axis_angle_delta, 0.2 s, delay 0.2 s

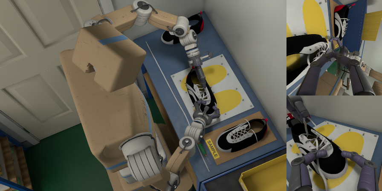R 421 -4 49, 66 59 -46, 61 -78 -13, 34, tips 0 -25 130, 0 25 131. L 419 69 132, -4 -85 -52, -2 -52 85, 0, tips 0 5 147, 0 -6 149. Base. Camera 51 -580 1660, 5 43 -90, 92 -37 -12

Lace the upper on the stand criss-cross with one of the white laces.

right position: 0.0 0.0 -0.1; rotation: -0.84 -0.37 -0.40 0.2; gripper: 3.4; thumb: 0.0 0.0 0.0; index: 0.0 0.0 0.0
left position: 0.0 -0.9 0.3; rotation: -0.71 -0.05 0.71 0.7; thumb: 0.0 -1.2 -0.6; index: 0.0 2.0 -1.0
base: 0.0 0.0 0.0
